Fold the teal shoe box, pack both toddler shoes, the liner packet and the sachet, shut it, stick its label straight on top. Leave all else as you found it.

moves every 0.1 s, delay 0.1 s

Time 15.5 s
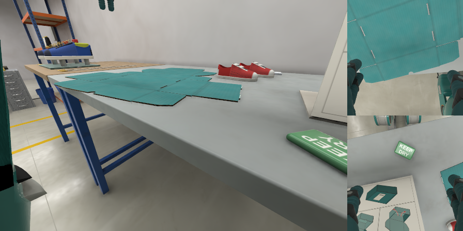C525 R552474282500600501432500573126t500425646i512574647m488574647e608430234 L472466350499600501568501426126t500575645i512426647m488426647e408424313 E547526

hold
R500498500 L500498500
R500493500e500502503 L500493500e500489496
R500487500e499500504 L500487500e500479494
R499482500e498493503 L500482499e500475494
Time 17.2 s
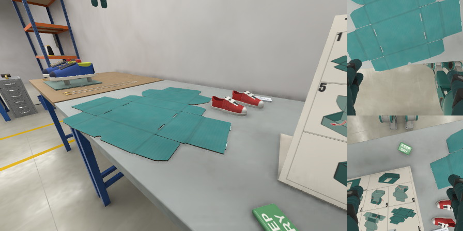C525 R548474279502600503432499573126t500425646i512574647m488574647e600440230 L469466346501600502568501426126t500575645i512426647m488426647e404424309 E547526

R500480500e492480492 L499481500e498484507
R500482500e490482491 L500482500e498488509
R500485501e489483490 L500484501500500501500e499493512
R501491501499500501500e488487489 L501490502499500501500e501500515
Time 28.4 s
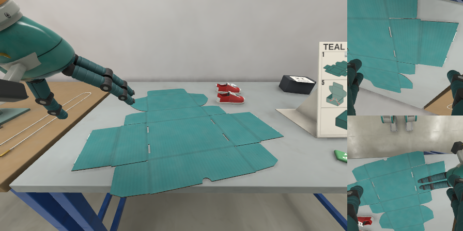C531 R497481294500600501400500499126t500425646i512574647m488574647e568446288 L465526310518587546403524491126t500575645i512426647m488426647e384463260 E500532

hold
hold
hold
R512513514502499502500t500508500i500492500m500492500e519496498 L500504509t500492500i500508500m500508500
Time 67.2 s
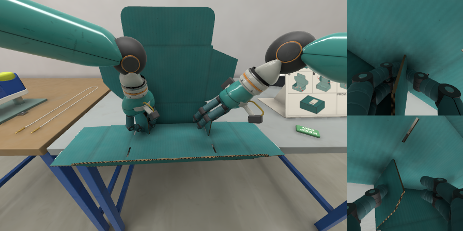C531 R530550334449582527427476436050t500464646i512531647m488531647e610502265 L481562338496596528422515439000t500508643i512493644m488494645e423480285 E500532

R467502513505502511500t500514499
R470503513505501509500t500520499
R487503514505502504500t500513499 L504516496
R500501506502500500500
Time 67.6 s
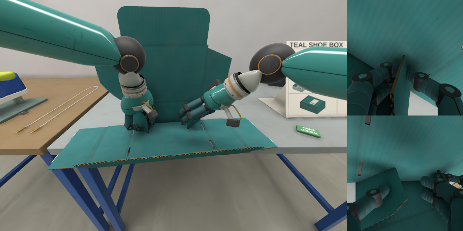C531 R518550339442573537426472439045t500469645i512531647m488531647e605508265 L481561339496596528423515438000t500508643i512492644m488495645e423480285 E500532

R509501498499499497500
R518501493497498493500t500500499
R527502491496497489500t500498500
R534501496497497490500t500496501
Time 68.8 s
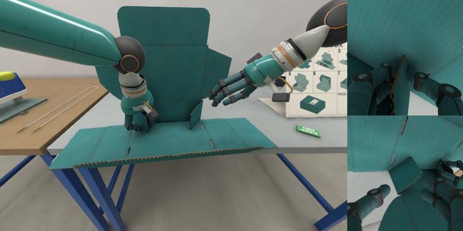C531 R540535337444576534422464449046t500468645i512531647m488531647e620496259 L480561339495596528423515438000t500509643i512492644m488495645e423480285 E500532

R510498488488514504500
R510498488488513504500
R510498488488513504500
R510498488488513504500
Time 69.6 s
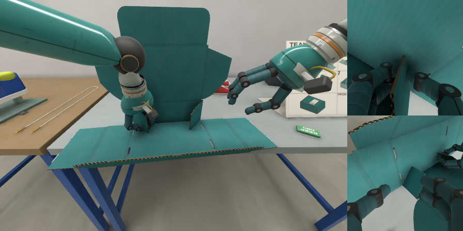C531 R549531324447580528417444503046t500468645i512531647m488531647e629493251 L480561339495596528423515438000t500509643i512492644m488495645e423480285 E500532

hold
hold
hold
R506505484496504502500
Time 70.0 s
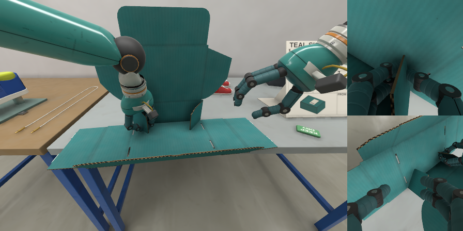C531 R551531321447581527419443512046t500468645i512531647m488531647e630492249 L480561339495596528423515438000t500509643i512492644m488495645e423480285 E500532

R512510466493509504500
R515511459492511504500
R514512462491511504500
R508518472491510505500
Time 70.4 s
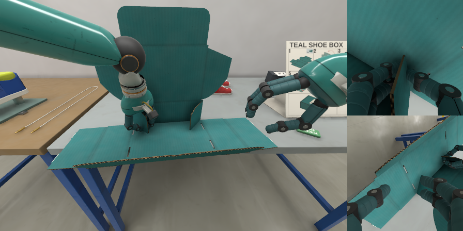C531 R555534309447580526423441525046t500468645i512531647m488531647e637490239 L480561339495596528423515438000t500509643i512492644m488495645e423480285 E500532

R501525483492509505500
R497531492492509504500
R492533498492508503500
R485526505492505503500
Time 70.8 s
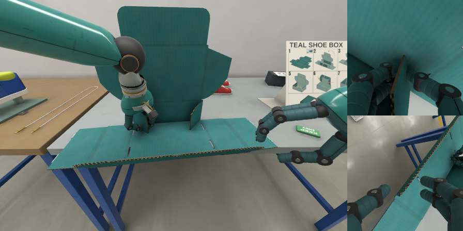C531 R556544299445580524433440543046t500468645i512531647m488531647e639493230 L480561339495596528423515438000t500509643i512492644m488495645e423480285 E500532

R480516512493502502500
R482511517493499500500
R483509522494495499500i500512506
R486502527497491499500i500518509 L505518496
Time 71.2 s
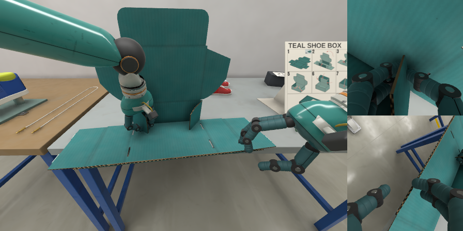C531 R550550301442579519437442551039t500468645i512518640m488531647e633500237 L480562339495596529423515438000t500509643i512492645m488495645e423480285 E500532

R488494530499487499500i500528512
R486493529500486498500i500536514
R479494525501486497500i500540514
R475493518501487498500i500522506
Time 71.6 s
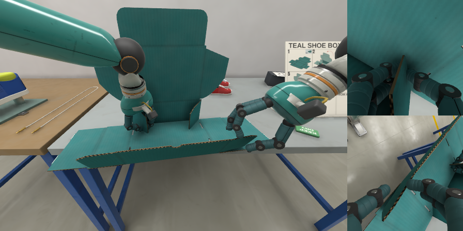C531 R546545310440580506429444543035t500468645i512510636m488531647e625501251 L480562340495596529423515438000t500509643i512492644m488495645e423480285 E500532

R475489513501489499500i500499500 L504516496
R473493507499490499500i500490499
R471497503498491499500i500490498 L504515496
R472502498498491500500t500503500i500494499
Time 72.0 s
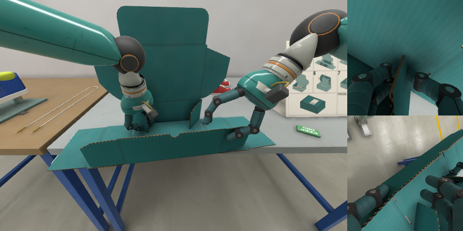C531 R533542315443582494420446527052t500466646i512537648m488531647e615500262 L480561339495596528423514438000t500509643i512492644m488495645e423480285 E500532

R475506494498491501500t500504499i500497499 L504516496
R478509489498492500500
R482511486498493500500
R488511488499496500500
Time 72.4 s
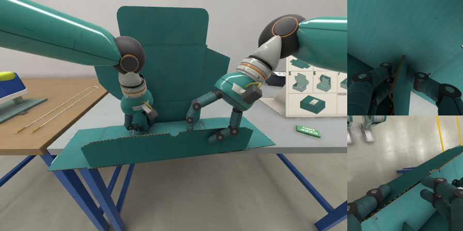C531 R522544312444582484417447518046t500468645i512532647m488531647e606502268 L480561339495596529423515438000t500509643i512492644m488495645e423480285 E500532

R493512490 L505517496
R499509498500500499500i500496501
R506505507502501498500t500503500i500498501m500497500e503496501
R514496518504502498500t500505499i500494499m500495499e507490502
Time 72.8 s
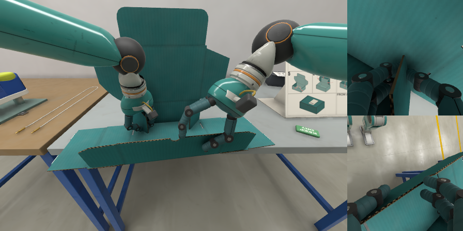C531 R519546308444581483417446516048t500469645i512536646m488531647e605504267 L480562339495596529423515438000t500509643i512492644m488495645e423480285 E500532

R522491523505502499500t500505499i500492499m500494499
R530492517i500492499m500497499
R535495508501501500500t500495501i500498500m500504500
R538502499t500493502m500505501 L503516496
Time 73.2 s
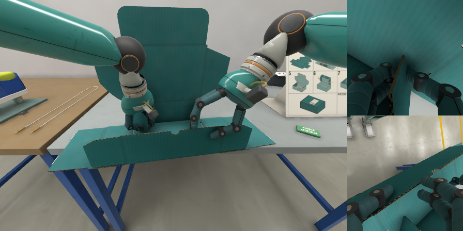C531 R527543315445583489417447515038t500473644i512531646m488526646e610500267 L481561339495596529423515438000t500509643i512492644m488495645e423480285 E500532

R537506494500501500500t500492502
R531501494502505503500t500495501
R523494497503510507500t500497500
R518489498503513509500
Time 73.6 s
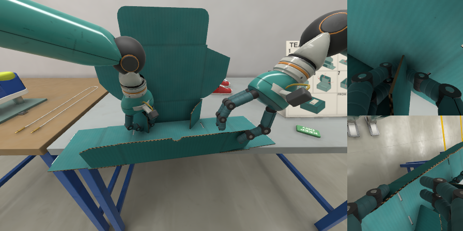C531 R542543313443582493419445518048t500466646i512530646m488531647e620499258 L480561339496596528423515438000t500509643i512492644m488495645e423480285 E500532

R516488499503514510500
R516487500503515511500t500501500
R515488500503514510500t500502500
R509493500502508506500t500503500
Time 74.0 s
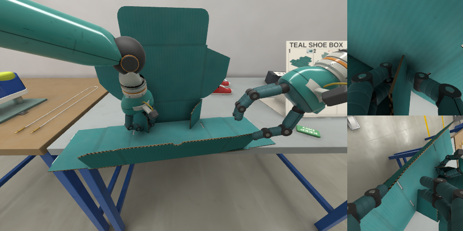C531 R549537312432572510433432530049t500464646i512530646m488531647e630498244 L481561339496596529423515438000t500508643i512492644m488495645e423480285 E500532

hold
L503517496
hold
hold
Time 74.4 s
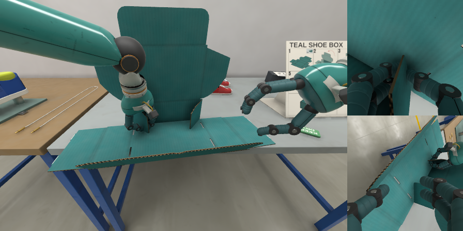C531 R552534312429568517439428534047t500467646i512530646m488531647e633498239 L481561339496596529423515438000t500508643i512492644m488495645e423480285 E500532

hold
Lt500494498i500506499m500503499
Lt500495500i500505500m500501500
Lt500497500i500504500
Lm500501500
L503516496t500498500i500503500m500501500
Li500503501m500500501
Lt500499501
Li500502501
Lm500500499
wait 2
Lt500496500i500504500m500502499
Lt500493498i500507499m500505498
L503517496t500492498
Lm500505498
Lt500492497
hold
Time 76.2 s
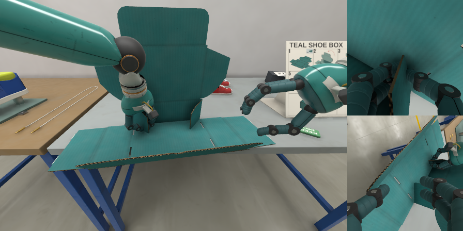C531 R552535312429568517439428534047t500467646i512530646m488531647e633498239 L481561339496596529423515438000t500508643i512492645m488495645e423480285 E500532

hold
R495503497499508498500t500506500i500493501m500495500
R489505493498515497500i500491501
R487504491497517497500t500506500i500496501m500494500
R488504491497517497500t500506500i500495500m500494500
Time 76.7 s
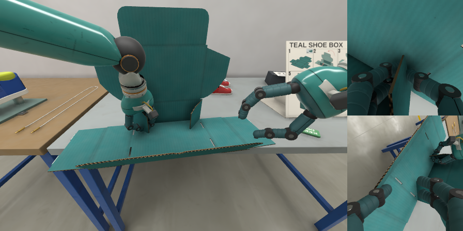C531 R549536310434571525442431544037t500472646i512525647m488527647e634497238 L481561339496596529423515438000t500508643i512492645m488495645e423480285 E500532

R488504491497517498500t500502499i500498499m500499499
R487504491497518498500t500507498i500493498m500496499
R487504491497518497500t500503500i500498500m500497500
R487504492498517497500t500507498i500496499m500495499
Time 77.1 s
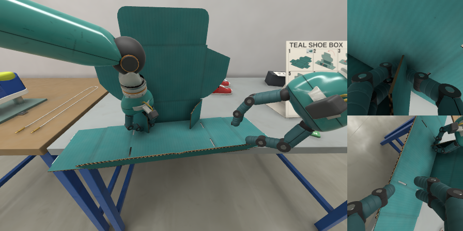C531 R543537306446574539454435560028t500477645i512520646m488523646e634499237 L481561339496596529423515438000t500508643i512492645m488495645e423480285 E500532

R487504492498517497500t500512496i500492497m500490497
R487504492497518497500t500499500i500501500m500500501
R487504492497518497500m500502501
R487504492497518497500i500506502
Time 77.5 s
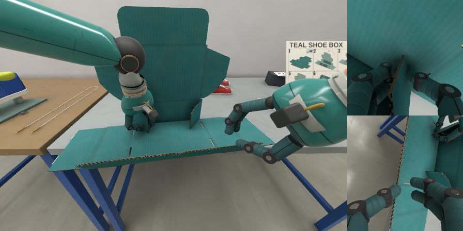C531 R538539302461578549469439573017t500483643i512517645m488518646e627508240 L481561339496596529423515438000t500508643i512492645m488495645e423480285 E500532

R488505493497518497500
R489506496498516497500e472518515
R492512502499510498500e481511510
R495517509e490507502
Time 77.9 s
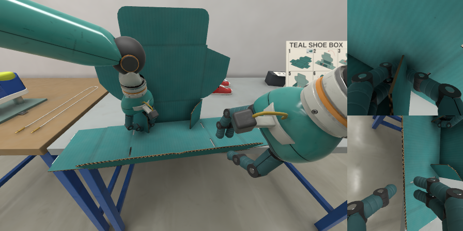C531 R533541299477581554486442580026t500478645i512521646m488521646e615518245 L481561339496596529423515438000t500508643i512492645m488495645e423480285 E500532

R498520513
R498519514t500503500i500496500m500496500
R499514510t500504500
R500507505i500496500m500496500
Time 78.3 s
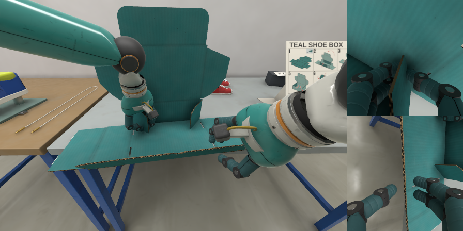C531 R532549304478581554487442581023t500479645i512520646m488519646e612521245 L480561339496596529423515438000t500508643i512492645m488495645e423480285 E500532

Rt500504500i500496500m500495500
Rt500504500i500496500
Ri500496500m500495500
Rt500504500i500495500m500495500
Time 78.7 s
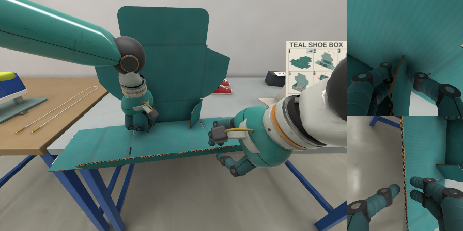C531 R532549304478581555487442581015t500484645i512516646m488515646e612521245 L481561339496596529423515438000t500508643i512492645m488495645e423480285 E500532

Rt500504500i500496500m500495500
Ri500495500m500495500
Rt500504500i500495500m500495500
Rt500504500i500495500m500495500
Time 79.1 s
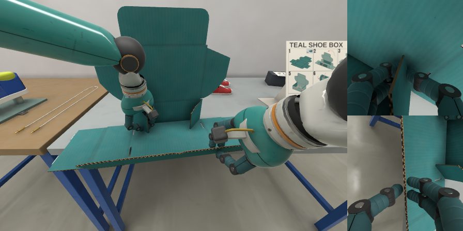C531 R532549304478581555487442581004t500488645i512510646m488509647e612521245 L481561339496596529423515438000t500508643i512492645m488495645e423480285 E500532

Ri500495500m500496500
R500501501t500502499i500498499m500497499
R497502498499503500500t500509496i500493497m500492496
R494502494499505500500t500516492i500489494m500487493
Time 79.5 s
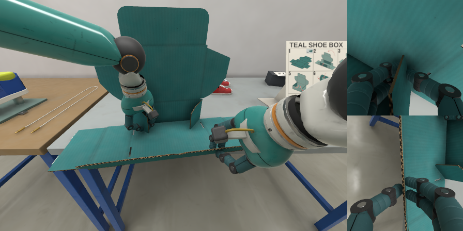C531 R532549304478581555488442581000t500490645i512507647m488507647e612521245 L481561339496596529423515438000t500508643i512492645m488495645e423480285 E500532

R490500490500506500500t500518491i500488494m500486493
R488500489500507500500t500518491i500487494m500485493
R486500489500507501500
R487500490500506501500
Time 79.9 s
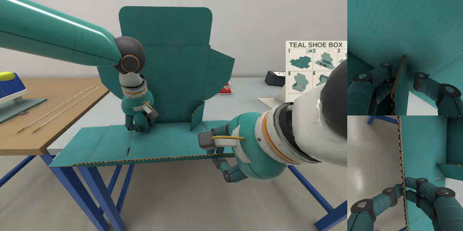C531 R528550299484581556496442582000t500491645i512506646m488506646e606525245 L481561339496596528422515439000t500508643i512493644m488494645e423480285 E500532

R490501494
hold
hold
hold
R497501502t500509496i500494497m500492497
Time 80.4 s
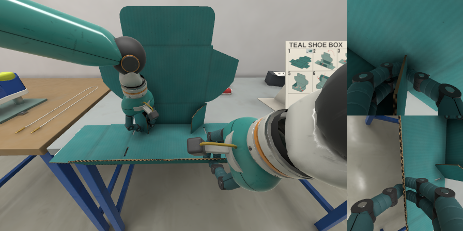C531 R526549297487581557499442582000t500491645i512506646m488506647e602528245 L481561338496596528422514439000t500508643i512493644m488494645e423480285 E500532

R498501502t500499500i500499500m500499500
Rt500498500i500502500m500501500
R499501503t500497500i500503500m500503500
R500501503t500497500i500504500m500504500
R502500502t500501500i500500499m500500499
R503496499500499500500t500492500i500509500m500510500
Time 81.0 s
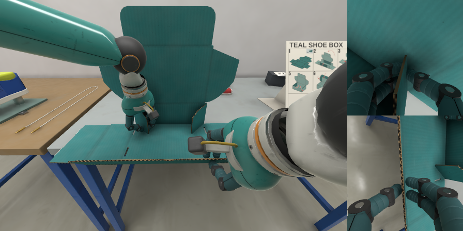C531 R526549297486581557499442582005t500487645i512509646m488509647e602528245 L481561338496596528422515439000t500508643i512493644m488494645e423480285 E500532

R504490495t500484500i500517500m500517500
R507484491499499500500t500479500i500521501m500521500
R510481488499497500500t500486500m500516500
R513487492500491499500e522486498
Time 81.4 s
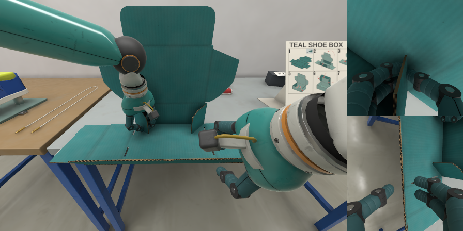C531 R529543293485581557498442582037t500471645i512525646m488525647e604527245 L481561338496596528422515439000t500508643i512493644m488494645e423480285 E500532

R514494497501485499500i500504500e531483491
R514497500501483499500e524496476
R514498500501482499500e508514462
R515497500501482499500e507513463
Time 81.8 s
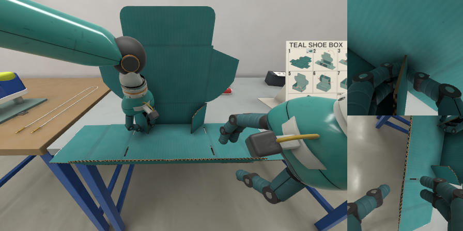C531 R535540291474580553479441578046t500468645i512531646m488531647e614523240 L481562338496596528422514439000t500508643i512493644m488494645e423480285 E500532

R516498500501483499500e517496476
R516498501502483499500e526482486
R515499501501482499500e528477489
R515499501501482499500
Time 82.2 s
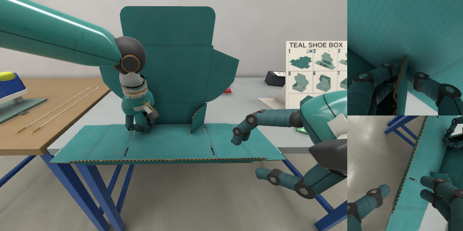C531 R541539290462580546457440568047t500468645i512531646m488531647e621522228 L481561338496596528422515439000t500508643i512493644m488494645e423480285 E500532

R515497501501482499500 L501516498
R515498501501483499500
R515498501501483499500
R515498501501482499500
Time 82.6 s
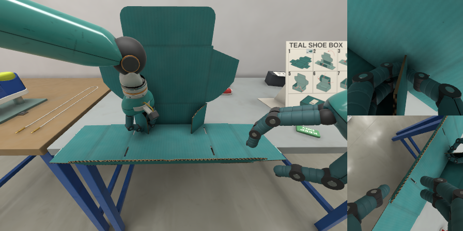C531 R547537290452580536439440552047t500468645i512531646m488531647e631511225 L481562338496596528422515439000t500508643i512493644m488494645e423480285 E500532

R514498501501483499500
R509499501500490500500
R503500501500497500500
hold
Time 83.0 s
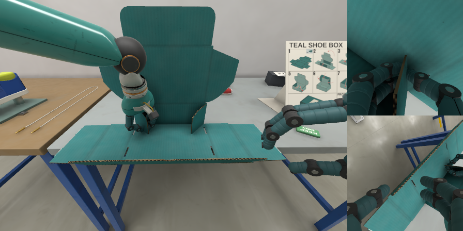C531 R552536289447580527430440539047t500468645i512531646m488531647e637503223 L481562338496596528422515439000t500508643i512493644m488494645e423480285 E500532

hold
Lt500493498m500505498
Lt500495499i500504500m500503499
Lt500496499i500503500m500502499
Lt500497500i500502501
Lt500498500m500501499
R500501502 Lt500498501i500501501m500501500
L501517498
Lt500499501m500501500
hold
L501516498
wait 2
L501512499t500498500i500502501m500502499
L500508499
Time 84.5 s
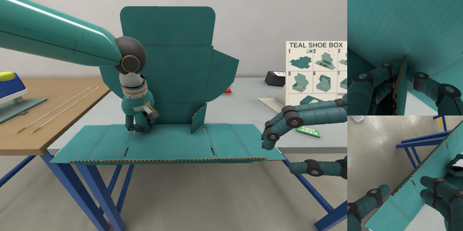C531 R552536289447580527430440539047t500468645i512531646m488531647e637503223 L481562338496596528422514439000t500508643i512493644m488493646e423480285 E500532

L500504500t500497500
L499501500
L499501500
Li500504499
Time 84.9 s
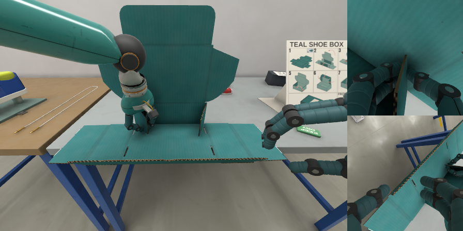C531 R552536289447580527430440539047t500468645i512531646m488531647e637502223 L481561338496596527422514439000t500509644i512492646m488493646e423479284 E500532

Lm500503499
L500503500
hold
hold
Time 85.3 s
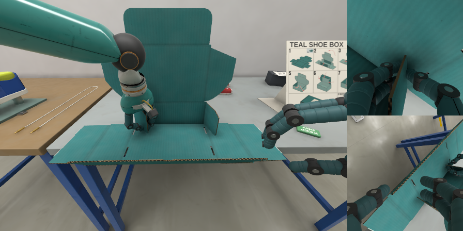C531 R552536289447580528430440539047t500468645i512531646m488531647e637502223 L481560338496596528422514439000t500508644i512492646m488492646e423479284 E500532

hold
L500505500
L500509500t500498499m500502499
L500513500
